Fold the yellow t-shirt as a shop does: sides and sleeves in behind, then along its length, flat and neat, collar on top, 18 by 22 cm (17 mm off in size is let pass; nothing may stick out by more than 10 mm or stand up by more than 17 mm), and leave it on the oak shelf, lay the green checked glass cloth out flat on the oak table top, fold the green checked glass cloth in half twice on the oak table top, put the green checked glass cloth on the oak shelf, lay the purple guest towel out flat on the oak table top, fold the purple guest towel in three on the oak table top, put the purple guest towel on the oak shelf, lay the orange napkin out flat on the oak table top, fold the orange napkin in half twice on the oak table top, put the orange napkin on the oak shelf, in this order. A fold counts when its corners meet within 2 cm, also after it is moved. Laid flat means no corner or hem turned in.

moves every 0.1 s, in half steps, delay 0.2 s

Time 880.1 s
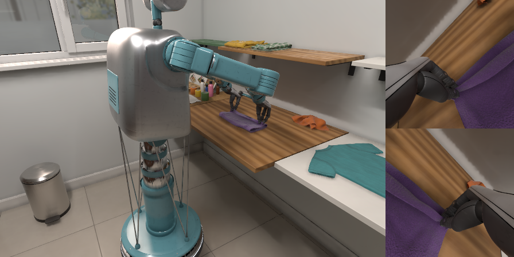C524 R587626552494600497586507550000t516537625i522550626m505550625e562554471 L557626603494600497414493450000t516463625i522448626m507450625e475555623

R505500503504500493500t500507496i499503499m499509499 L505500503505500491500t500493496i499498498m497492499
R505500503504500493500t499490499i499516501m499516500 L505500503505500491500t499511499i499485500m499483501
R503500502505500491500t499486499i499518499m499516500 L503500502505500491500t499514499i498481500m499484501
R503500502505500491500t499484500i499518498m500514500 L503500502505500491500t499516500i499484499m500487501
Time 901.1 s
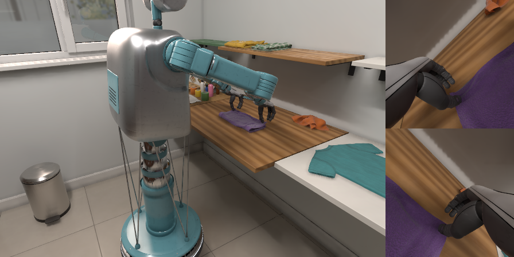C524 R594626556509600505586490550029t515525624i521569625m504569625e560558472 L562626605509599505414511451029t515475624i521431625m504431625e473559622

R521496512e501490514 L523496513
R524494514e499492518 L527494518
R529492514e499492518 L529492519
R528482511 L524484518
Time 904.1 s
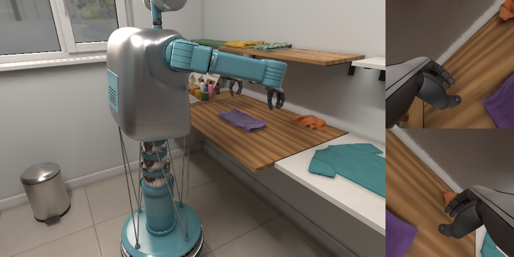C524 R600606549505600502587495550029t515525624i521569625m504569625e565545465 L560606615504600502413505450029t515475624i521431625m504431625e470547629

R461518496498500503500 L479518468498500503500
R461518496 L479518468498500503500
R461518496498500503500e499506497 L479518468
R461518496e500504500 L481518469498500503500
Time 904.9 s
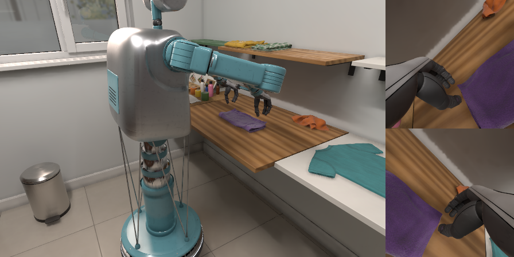C524 R583614548501600500587499550029t515525624i521569625m504569625e564549463 L552614601501600500413501450029t515475624i521431625m504431625e469552628

R511540509 L512540507e509512489
R516538509 L516538509e511510488
R520536509 L519536511
R519534511 L519534511
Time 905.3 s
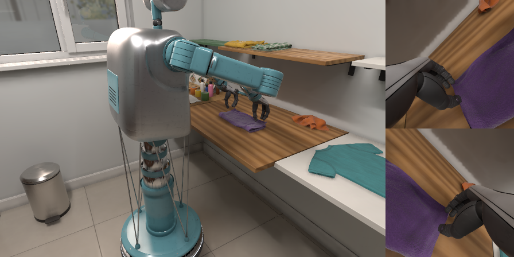C524 R583622549500600500587500550029t515525624i521569625m504569625e562553465 L552622600500600500413500450029t515475624i521431625m504431625e470555626

R514526508 L514526508
R507518504 L509516505
L503508502
hold
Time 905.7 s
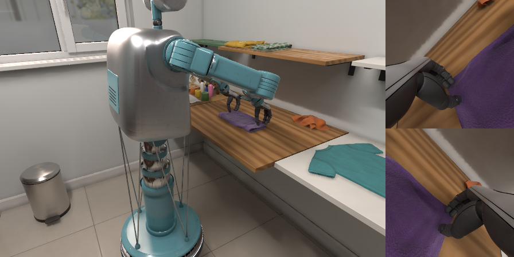C524 R587629551500600500587500550029t515525624i521569625m504569625e561556469 L556629603500600500413500450029t515475624i521431625m504431625e473558623

hold
R500496500 L500496500
R500490500 L500490500
R503480499 L502480501
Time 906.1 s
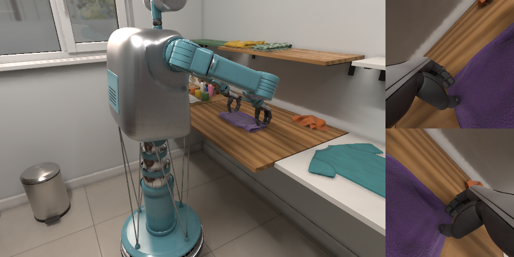C524 R587630551500600500587500550029t515525624i521569625m504569625e561557469 L557629603500600500413500450029t515475624i521431625m504431625e473558623

R504468498 L501470503
R508460498e509474492 L504458509
R514454496e511470493 L505454515
R520454493e510470490 L507454520
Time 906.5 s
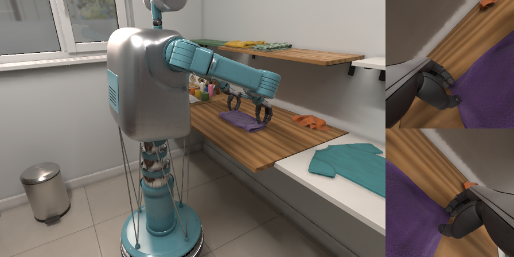C524 R587624550500600500587500550029t515525624i521569625m504569625e562555468 L557624603500600500413500450029t515475624i521431625m504431625e473557624

R526454492 L508454523
R527454493 L509454524
R526456492 L509456524e499470511
R523460492 L508462523
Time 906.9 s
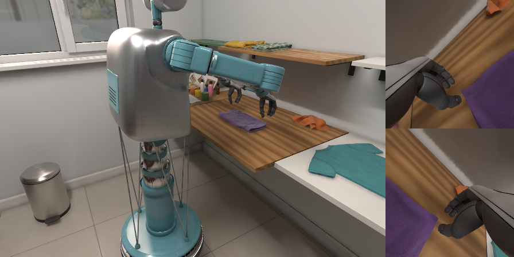C524 R592615549500600500587500550029t515525624i521569625m504569625e564549466 L558614608500600500413500450029t515475624i521431625m504431625e472551626

R519468495 L505468519
R514478496 L505478512
R508488498 L503488506
R504496498 L501494503
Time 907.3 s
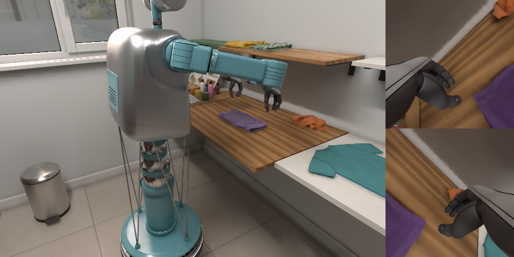C524 R597607548500600500587500550029t515525624i521569625m504569625e565545464 L560607612500600500413500450029t515475624i521431625m504431625e472546628

R501498498
hold
hold
R498500503500498500500 L496500502
R493500508500494500500 L491498504
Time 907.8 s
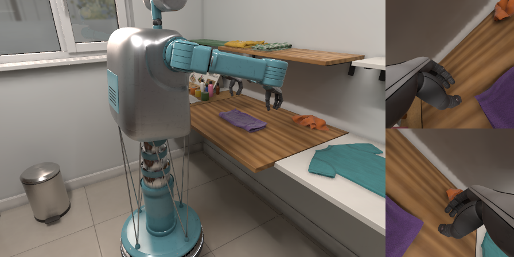C524 R597606547500600500587500550029t515525624i521569625m504569625e565544463 L560605612500600500413500450029t515475624i521431625m504431625e472545629

R481500517500486500500 L481496510
R473500524500478500500 L471492515
R466502531500474500500 L460490521
R462502534500470500500 L457490524
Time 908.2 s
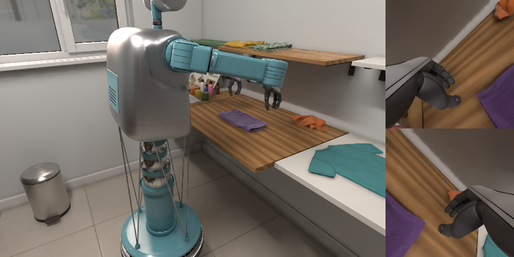C524 R596606549500600500584500554029t515525624i521569625m504569625e565544464 L558605613500600500413500450029t515475624i521431625m504431625e470545630

R460500537500468500500e500494516 L455490523
R460500537500468500500e501492519 L455488523
R463498537500470500500 L455488523
R461500536502470501500 L456488525
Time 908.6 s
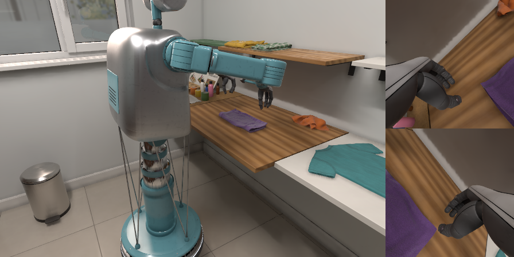C524 R588606556500600499571500571029t515525624i521569625m504569625e565544467 L549603618500600500413500450029t515475624i521431625m504431625e461544635

R461500536502468501500 L456488525e453482517
R460500537500468500500 L455488523
R463500537500468500500 L453488522
R462502538499468502500 L451490521
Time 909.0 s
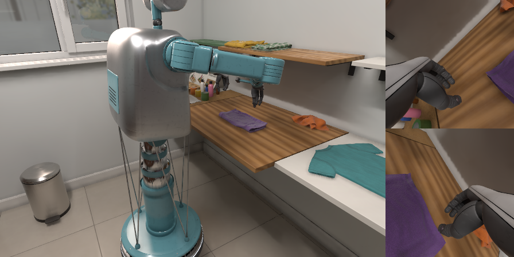C524 R579606564500600500552500585029t515525624i521569625m504569625e565543471 L539600623500600500413500450029t515475624i521431625m504431625e450541639

R465506538499470502500 L448490519
R464510539500470500500 L445490515
R464512539498470499500 L442488513
R465514542497468501500e487502548 L441488510
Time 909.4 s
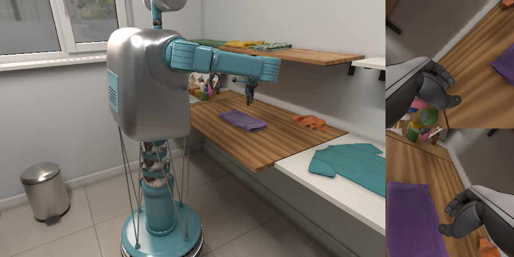C524 R571606572500600499531501595029t515525624i521569625m504569625e563544478 L529598628500600500413500450029t515475624i521431625m504431625e439539641

R465514542497468501500e484502548 L441488510
R466514540498468499500 L440490512
R466514540498470499500 L440488512
R466514540497470501500 L439490509
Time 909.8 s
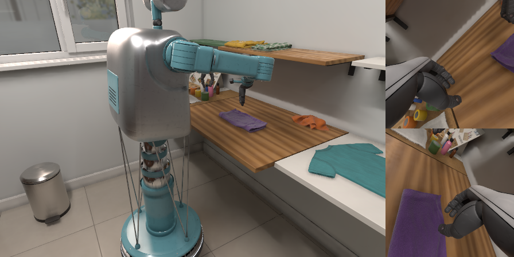C524 R564609581500600498508502600029t515525624i521569625m504569625e561544487 L516595630500600500413500450029t515475624i521431625m504431625e426536642

R467514541497468501500 L441490510
R467514541498468499500 L441490510
R468512537498472499500 L446490511
R473510531498476499500 L454490508
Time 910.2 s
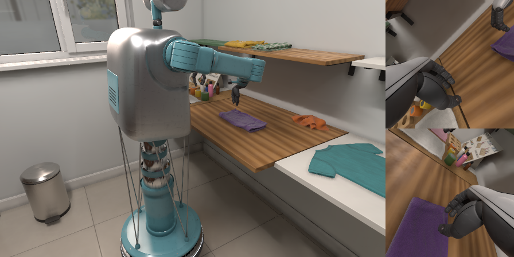C524 R557612589500600496485504599029t515525624i521569625m504569625e555548498 L503593632500600500413500450029t515475624i521431625m504431625e412533640

R481506521500484500500 L469494506
R489504512500490500500 L484496504
L495498501
hold
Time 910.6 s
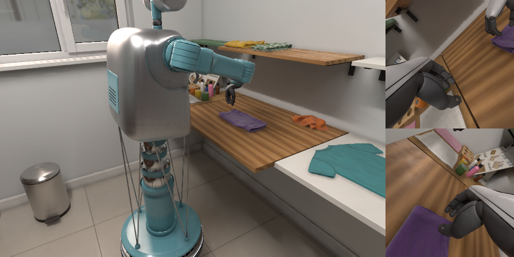C524 R551614596501600495468505595029t515525624i521569625m504569625e547551508 L494591634500600500413500450029t515475624i521431625m504431625e401530636

L500500500
hold
hold
R506500494
R511502485
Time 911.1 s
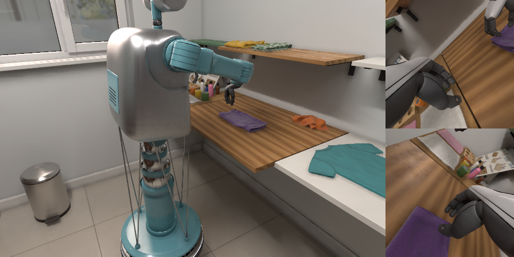C524 R550614597501600495466505594029t515525624i521569625m504569625e546551509 L493591634500600500413500450029t515475624i521431625m504431625e400530636

R519502467
R528502451502502501500e537498447
R538504437e543496432
R543504428502502501500
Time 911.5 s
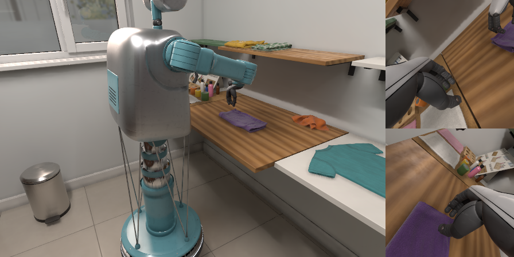C524 R553615592502600495466505594029t515525624i521569625m504569625e549551505 L493591635500600500413500450029t515475624i521431625m504431625e400530636

R545504425500502500500
R545502425500504500500
R544504424502504501500
R544504424
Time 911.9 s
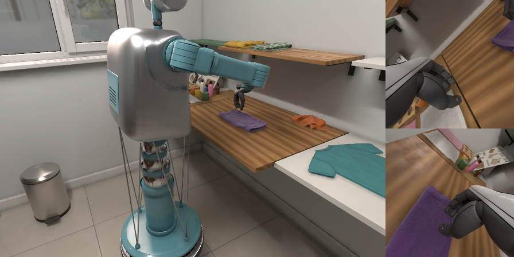C524 R562615577502600496468504595029t515525624i521569625m504569625e558551490 L493591634500600500413500450029t515475624i521431625m504431625e400530636

R545504425502502501500e515498433
R545504425e511496437
R545504425500502500500e508498438
R544504426502502501500e504500440
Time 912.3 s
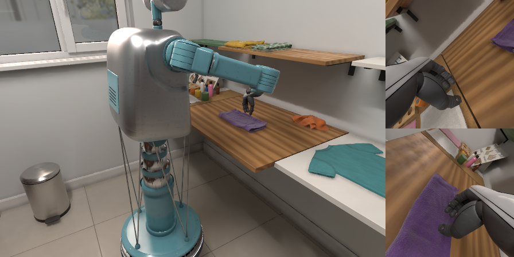C524 R572616560501600498470502595029t515525624i521569625m504569625e562552474 L493591634500600500413500450029t515475624i521431625m504431625e400530636

R544504426502504501500
R545504425
R544506424499502502500
R544504426502502501500
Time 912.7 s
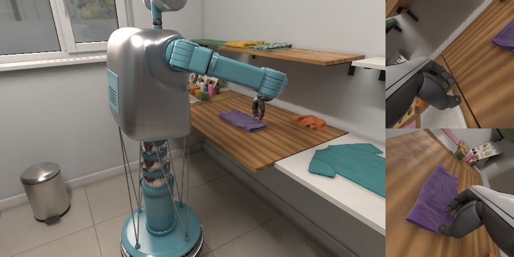C524 R581617544501600499472501596029t515525624i521569625m504569625e563551461 L493591634500600500413500450029t515475624i521431625m504431625e400530636

R540502433502502501500
R535504442500502500500
R524502461500502500500
R513502477
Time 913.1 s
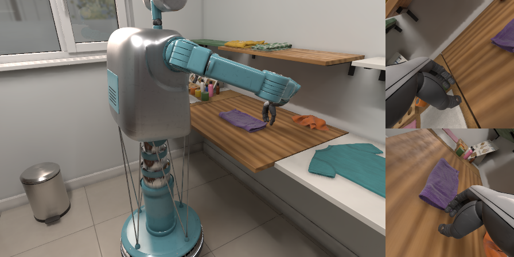C524 R590618529500600500474500596029t515525624i521569625m504569625e562552450 L493591634500600500413500450029t515475624i521431625m504431625e400530636

hold
R501500498
hold
hold
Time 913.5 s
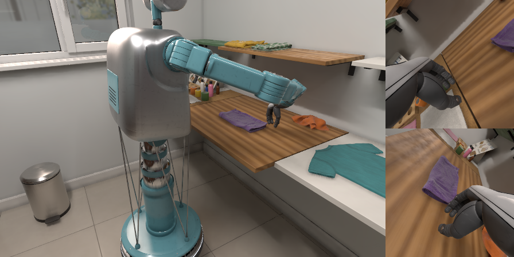C524 R593618525500600500474500597029t515525624i521569625m504569625e561552447 L493591634500600500413500450029t515475624i521431625m504431625e400530636

hold
Re503490502
Re508478502
Re510472503
Re510470506
Re509468508
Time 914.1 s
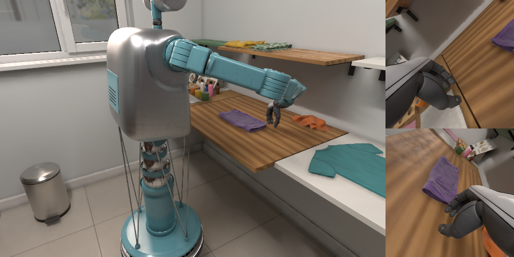C524 R593618525500600500474500597029t515525624i521569625m504569625e562550447 L493591634500600500413500450029t515475624i521431625m504431625e400530636

Re508468509
Re508468509
Rt500498500i500503500m500502500e507470511
R497500505t500495500i500505500m500505500
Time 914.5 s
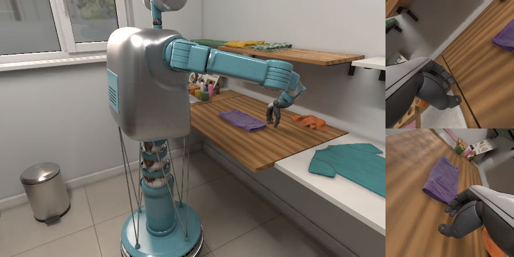C524 R593618525500600500474500597029t515525624i521569625m504569625e564543449 L493591634500600500413500450029t515475624i521431625m504431625e400530636

R494498510
R484500523500498500500
R477498540498496499500
R469496554498496499500e506488538
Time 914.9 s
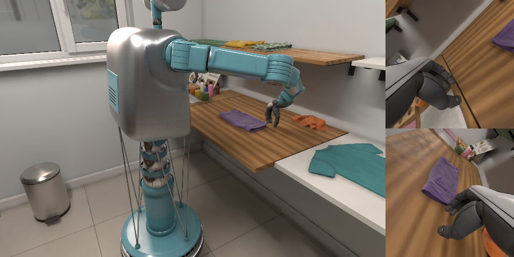C524 R592618526500600500474500597037t515520624i521573625m504573625e565539451 L493591634500600500413500450029t515475624i521431625m504431625e400530636

R465494561498496499500e507486545
R463494564500496500500e505490549
R461496565500496500500
R461494565498494499500
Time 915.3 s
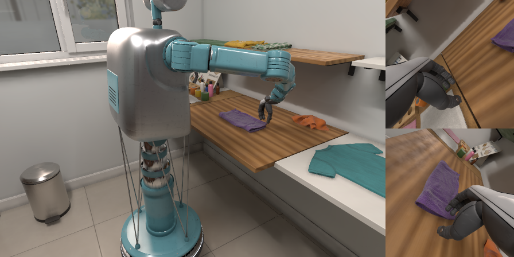C524 R585617538501600499471501596038t515520624i521574625m504574625e566538458 L493591634500600500413500450029t515475624i521431625m504431625e400530636

R461494565
R462494566500496500500
R462496566500494500500
R462496563498494499500e490494561
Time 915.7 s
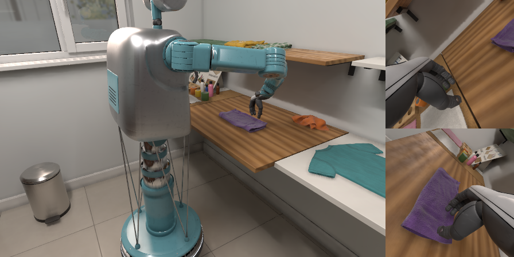C524 R577616552501600498468502595038t515520624i521574625m504574625e566537469 L493591634500600500413500450029t515475624i521431625m504431625e400530636

R461494565498496499500e488492562
R462496566498496499500e483498562
R462498566500496500500e479504562
R462504563498496499500
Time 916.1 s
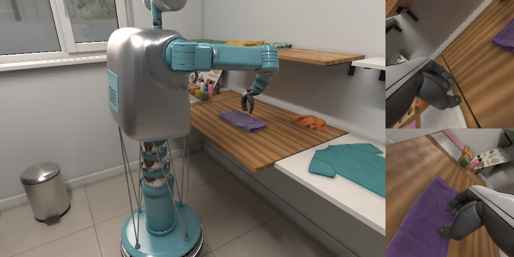C524 R569615566501600497464504593038t515520624i521574625m504574625e564536482 L493591634500600500413500450029t515475624i521431625m504431625e400530636

R460508562498496499500
R459510564498496499500
R461510565498496499500
R462512563498496499500
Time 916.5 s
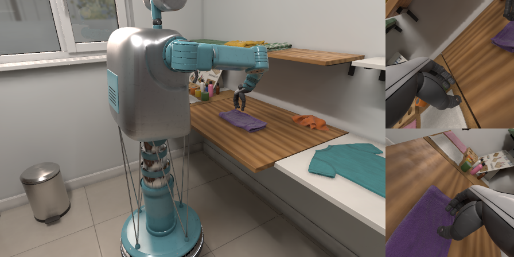C524 R560616580502600495462505592038t515520624i521574625m504574625e558538495 L493591634500600500413500450029t515475624i521431625m504431625e400530636

R462514563498496499500
R466518559499498497500e440542560
R471526550499498497500e431546557
R481534533e430542550
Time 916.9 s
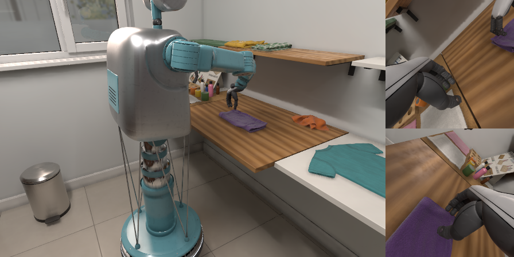C524 R552619593502600494459507591038t515520624i521574625m504574625e548543509 L493591634500600500413500450029t515475624i521431625m504431625e400530636

R489534519e426532550
R494532506e423522546
R497522501e448508530
R504514498e482502511
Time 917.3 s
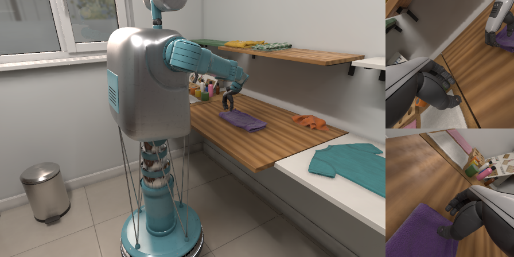C524 R548625600503600493458507590038t515520624i521574625m504574625e533552521 L493591634500600500413500450029t515475624i521431625m504431625e400530636

Re499500502
R503502499
hold
hold
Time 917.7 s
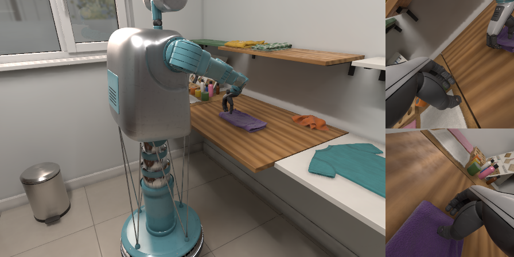C524 R548628599503600493458507591038t515520624i521574625m504574625e526554525 L493591634500600500413500450029t515475624i521431625m504431625e400530636

hold
hold
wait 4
R502498501e518510485
R500494500e536516470
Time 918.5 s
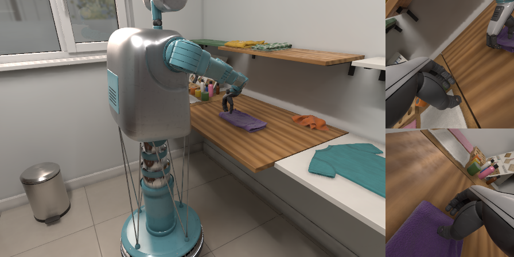C524 R548628599504600493458507591038t515520624i521574625m504574625e526553525 L493591634500600500413500450029t515475624i521431625m504431625e400530636

R500486496
R499482495
R499480495
R498480496
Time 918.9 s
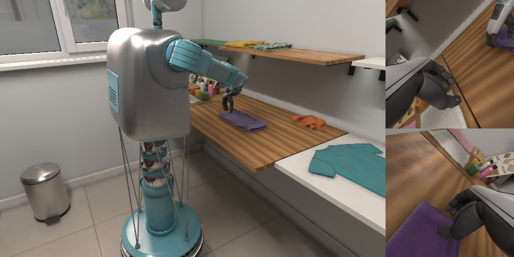C524 R548626599504600493458508591038t515520624i521574625m504574625e533556520 L493591634500600500413500450029t515475624i521431625m504431625e400530636

R498484496499500502500
R499492497
hold
hold
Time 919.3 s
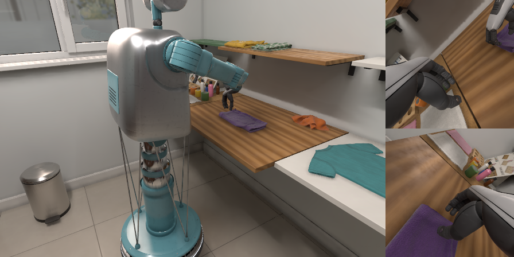C524 R548622598503600493458508591038t515520624i521574625m504574625e538556515 L493591634500600500413500450029t515475624i521431625m504431625e400530636

hold
R498498496 B501501500
R495498493 B503502500
R494502487 B506503500
R491502483 B508505500
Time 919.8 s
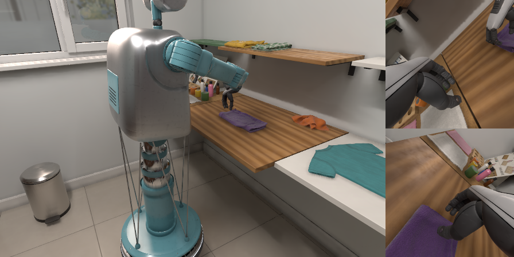C524 R548622598503600493458508591038t515520624i521574625m504574625e539556515 L493591635500600500413500450029t515475624i521431625m504431625e400530636

R490500481 B510506500
R488500477 B511506500
R487500474 B512507500
R487500474e525500468 B513507500
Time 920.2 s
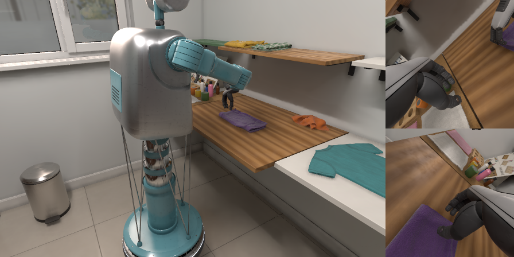C524 R548622598503600493458508591038t515520624i521574625m504574625e545558512 L495591639500600500413500450029t515475624i521431625m504431625e402530639

R484500475 B513507500
R486500476 B512507501
R488500477 B510507500
R489500480 B509505500
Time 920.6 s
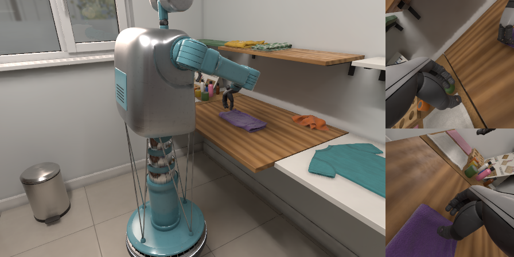C524 R548622598503600493458508591038t515520624i521574625m504574625e554558511 L499591644500600500413500450029t515475624i521431625m504431625e406530645

R491500483 B507504500
R495500488 B505503500
R497500494 B503502500
hold
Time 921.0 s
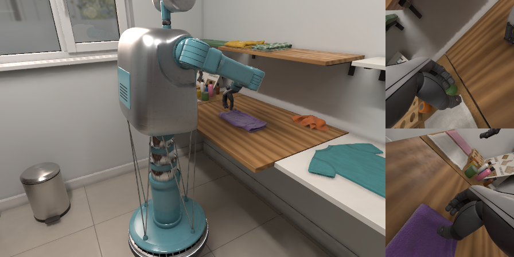C524 R548622598503600493458508591038t515520624i521574625m504574625e559559510 L501591648500600500413500450029t515475624i521431625m504431625e408530649

hold
hold
R499506502
R500512504
